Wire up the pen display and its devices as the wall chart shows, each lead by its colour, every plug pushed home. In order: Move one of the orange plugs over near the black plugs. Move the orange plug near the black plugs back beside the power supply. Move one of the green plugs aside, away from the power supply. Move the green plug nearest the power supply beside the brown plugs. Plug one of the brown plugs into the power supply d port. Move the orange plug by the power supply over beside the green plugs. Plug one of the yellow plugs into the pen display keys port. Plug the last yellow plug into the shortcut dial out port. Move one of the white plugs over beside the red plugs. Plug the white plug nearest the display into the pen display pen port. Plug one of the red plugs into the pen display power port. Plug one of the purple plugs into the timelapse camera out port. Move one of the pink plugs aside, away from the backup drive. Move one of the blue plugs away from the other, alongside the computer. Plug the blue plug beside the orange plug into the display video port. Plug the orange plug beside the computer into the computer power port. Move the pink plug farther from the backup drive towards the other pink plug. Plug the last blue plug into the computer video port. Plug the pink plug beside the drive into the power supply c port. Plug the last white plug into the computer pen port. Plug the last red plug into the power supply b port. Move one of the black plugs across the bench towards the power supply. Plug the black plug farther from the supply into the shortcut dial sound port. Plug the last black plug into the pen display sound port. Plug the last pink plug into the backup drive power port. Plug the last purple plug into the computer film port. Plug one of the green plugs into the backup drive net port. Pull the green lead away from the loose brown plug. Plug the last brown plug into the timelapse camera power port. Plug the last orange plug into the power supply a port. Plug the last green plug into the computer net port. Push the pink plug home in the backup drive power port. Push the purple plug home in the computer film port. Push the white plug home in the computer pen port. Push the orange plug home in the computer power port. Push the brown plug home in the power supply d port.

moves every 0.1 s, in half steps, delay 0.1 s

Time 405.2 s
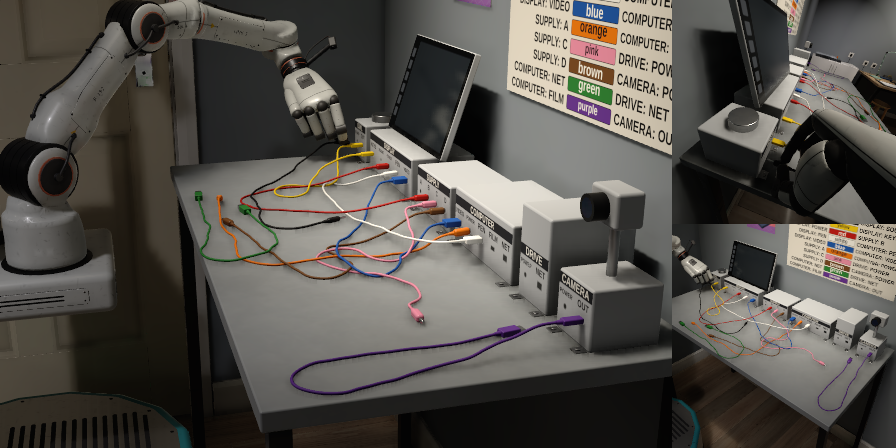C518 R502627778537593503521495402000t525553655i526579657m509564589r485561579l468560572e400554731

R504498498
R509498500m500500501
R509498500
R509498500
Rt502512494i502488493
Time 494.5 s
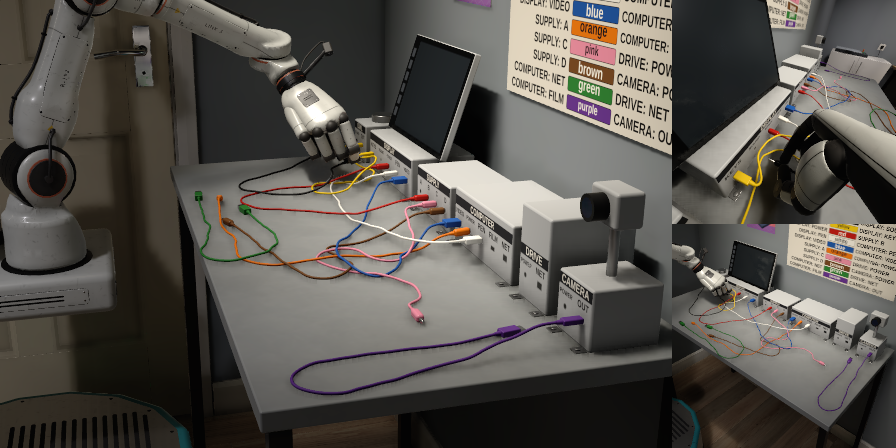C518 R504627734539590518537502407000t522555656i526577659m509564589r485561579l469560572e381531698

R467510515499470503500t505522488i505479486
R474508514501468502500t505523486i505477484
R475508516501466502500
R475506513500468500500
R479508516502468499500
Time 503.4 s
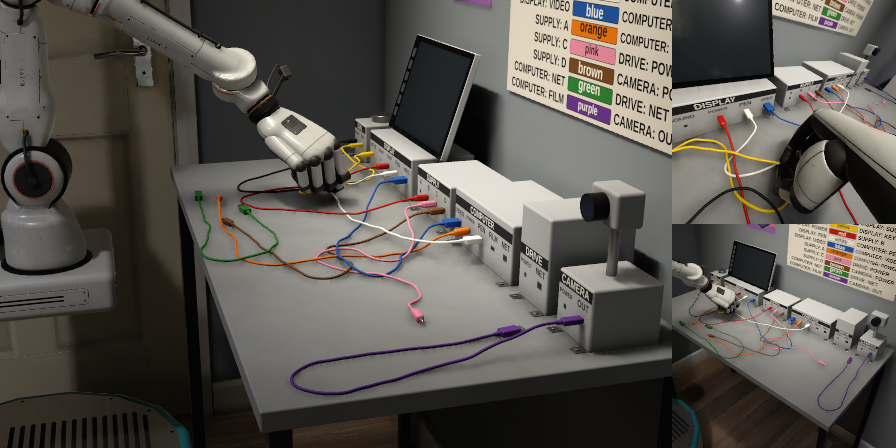C518 R492632698522593531577503437000t525557655i527574657m510564589r486561580l469560572e358527683

R486500496500492500500
Rt500508496i501492496
Ri501493496r500501499
Rt500505498i501495498
Rt500504498i501496498r500501500
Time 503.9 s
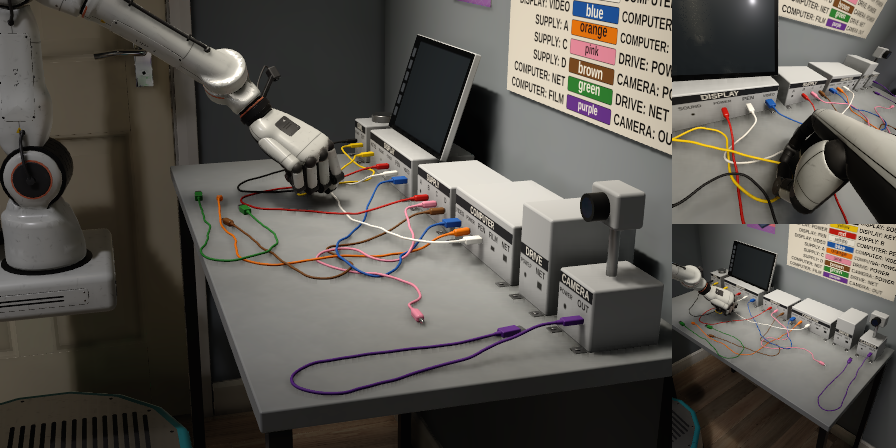C518 R489632697520593531580502441000t525557655i527574657m510564589r486561579l469560572e356527682

Rm500500501
R498500501500496500500r500500501l500500501
R496504502500486500500m500499501
R496506505501478502500
R496506505501474502500t500505497i501495497
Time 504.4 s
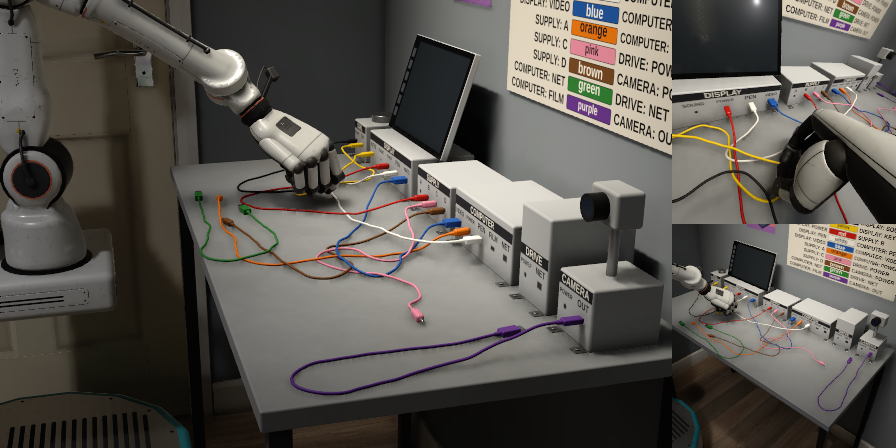C518 R489633698518593533584503446000t525557655i527574657m510564590r486561580l468560573e356527682

R496504505502474499500t500507497i501494497r500500499
R496502505502476499500t500508496i501493496
R497502504502480499500i501492495m500501499l501500499
Rt500509495i501491495
R498500501
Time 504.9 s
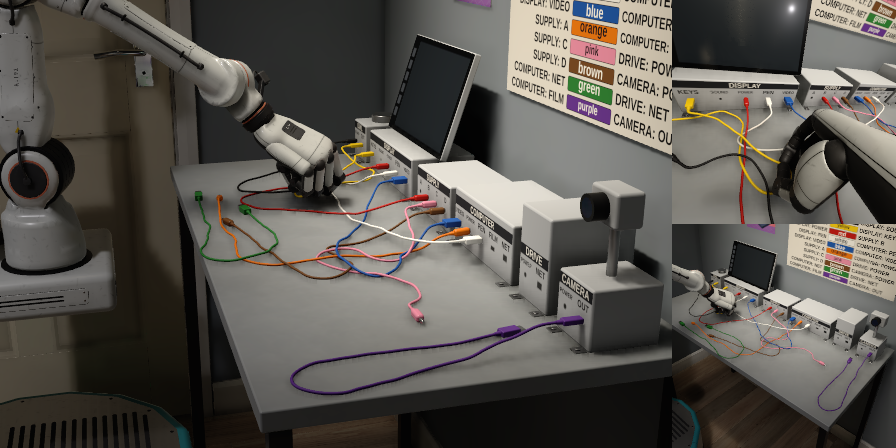C518 R488634699510593536594503465000t525557655i527573657m510564589r486561580l469559572e358527683

Rt500507496i501493496
Rt500505498i501496498r499501499
Rt500504498r499500500
Rm500499501l500500501
Rt499502498i500498498m500499502r500499502l501499502
Rt499497499i499505499m499498508r500500505l501498505
Rt499492500i498511500m499499512r500497511l501498507
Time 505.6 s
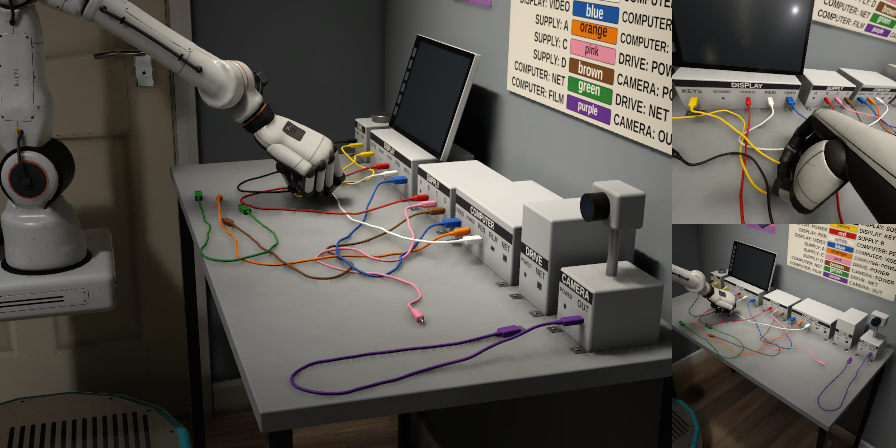C518 R488634699511593536594503465000t525556654i527574657m510563590r485560581l469559573e358527683

Rt500491500i499511500m500499507r500498507l501497509
Rt500493501i499508500m500500503r500499504
Rt500497500i500503500m500500503r500500503
Rl501500502
Rm500500503r500500503
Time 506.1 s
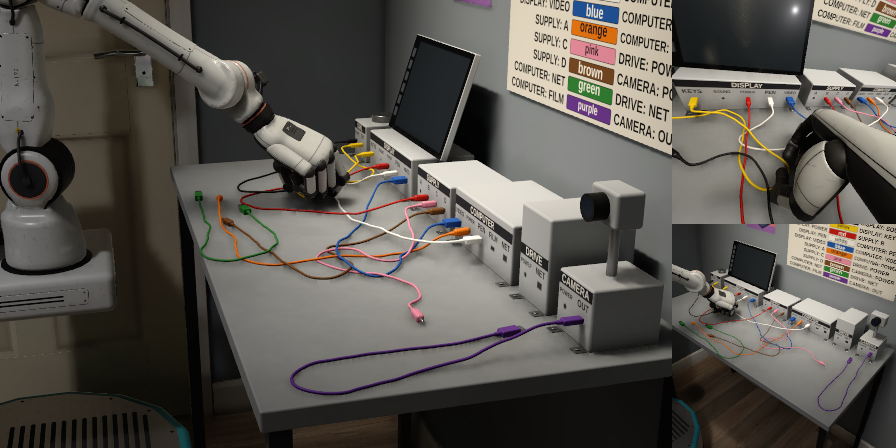C518 R488634699511593536594503465007t524547655i525587657m509562601r486558591l469555583e358527683

Rm500500503r500499502
Rm500500503r500499502
hold
hold
R500474500
R500448500
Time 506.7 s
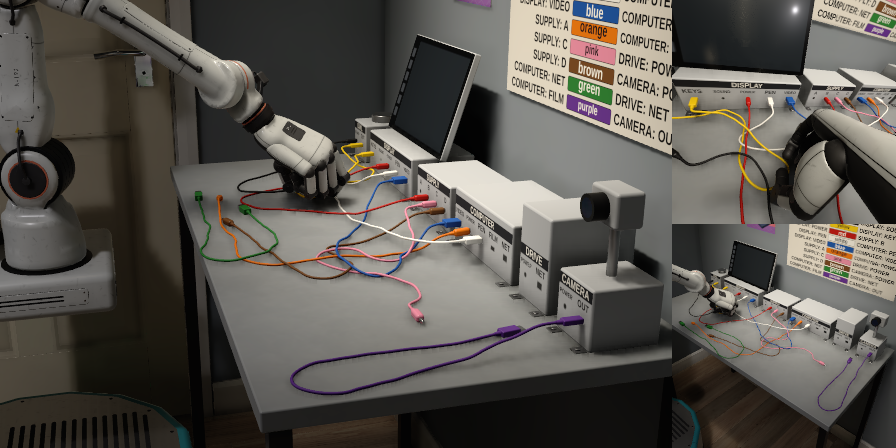C518 R488632699511593536594503465007t524547654i525587657m509562605r486557594l470555584e357527683

R499434498
R499440498
R499466498
R500488500
hold
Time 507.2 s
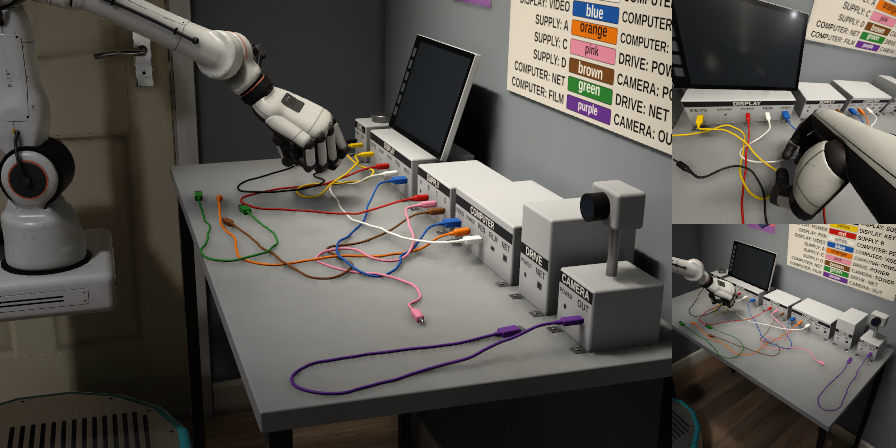C518 R488621699511593536594503465007t524547654i525587657m509562605r486557594l470555584e352527683

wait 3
R498500501
hold
hold
R500500500
hold
hold
R499484537501504497500
R498472576501510497500
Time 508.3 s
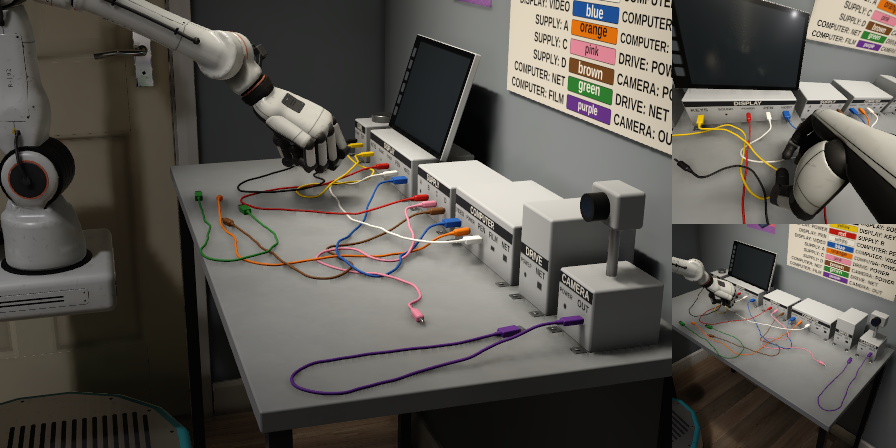C518 R488621700511593536594503465007t524547654i525587657m509562605r486557594l470555584e351527682

R498472594500512496500
R498484594503512496500
R498496594503512496500
R498510590503512496500
R499522587504512495500
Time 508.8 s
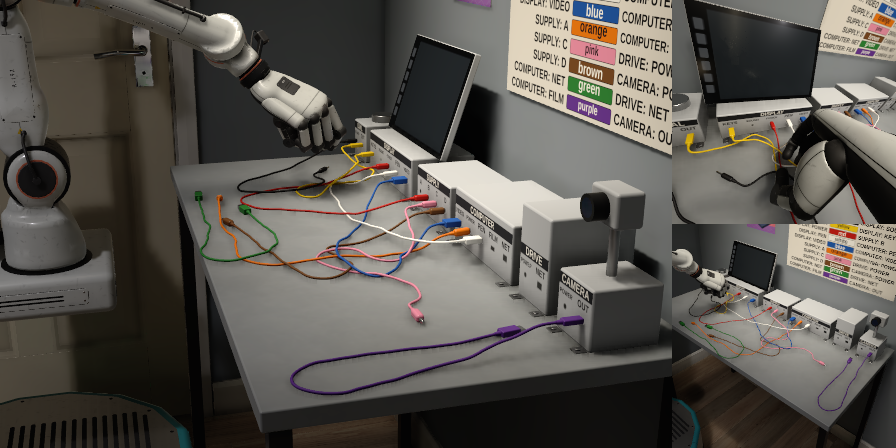C518 R487617725518592535589500454007t524547654i525587657m509562605r486557594l470555584e353527681

R499528571504510498500
R499522548504506498500
R500512525
R499506507
R500500500
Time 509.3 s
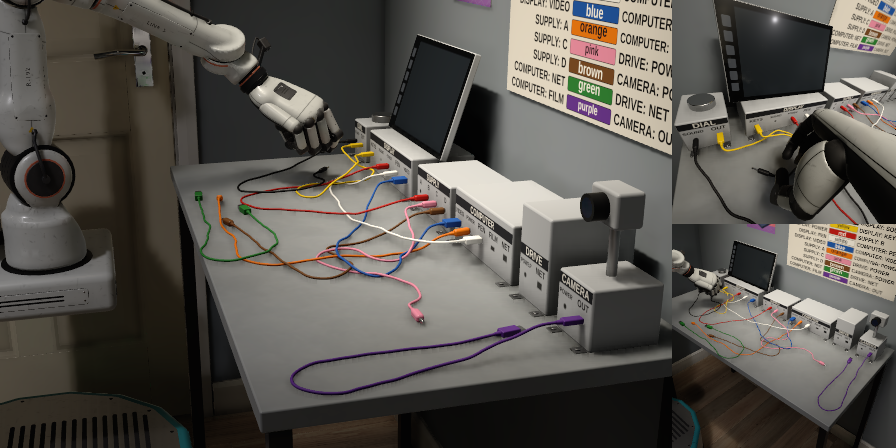C518 R487622739522591535586499449007t524547654i525587657m509562605r486557594l470555584e359527683

hold
hold
R507518512501502502500
R518544533502506504500
R519556535503506505500
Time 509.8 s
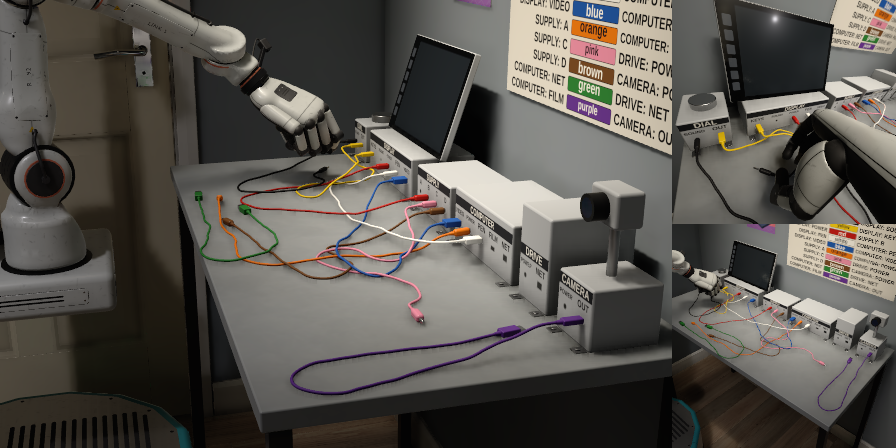C518 R488625741522591536585501448007t524547654i525587657m509562605r486557594l470555584e364527686

R511546521
R503530505502502499500
R498522501
R499512498
R499504498
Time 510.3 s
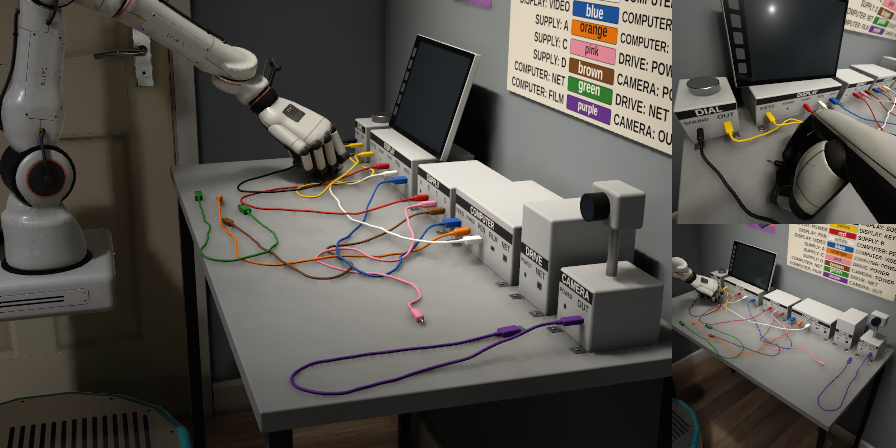C518 R491635746521591537584503445006t524547654i526587656m509562605r486557594l470555584e370528690

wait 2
Rt500503500i500497500
Rt500504500i500496500
Ri500496500
Rt499503501i500496501
Ri500496501
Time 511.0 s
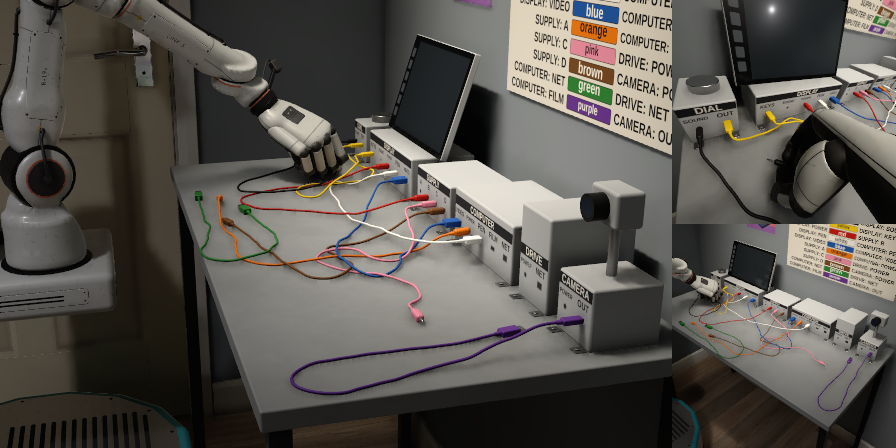C518 R491635746521591537584502445001t525550654i526583656m509562605r486557594l470555584e370528690

Rt499503500i500496500
Rt500504500i500499500
Rt501504497i501495497m500500499r500500499l500500499
Rt502511494i503487493m500500496r500500496l500500497
Rt502518490i504481489m500499495l501500496
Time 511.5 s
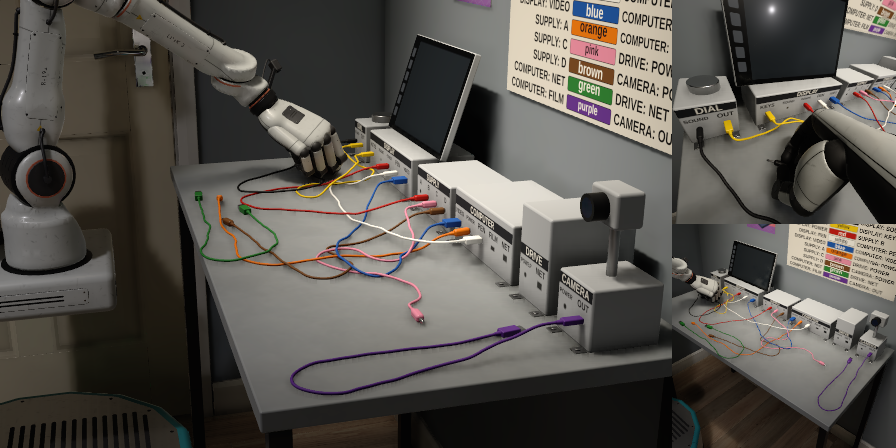C518 R491635746521591537584502445000t525553654i526580656m509562605r486557593l470555584e370528690

Rt502518491i504481489m500500495r500500496l501501496
Rt502518491i504481489m500500495r500500496l501501496
Rm500500496r500501496
Rm500500496r500501496l501501497
Rm500500496r500501496l500501497
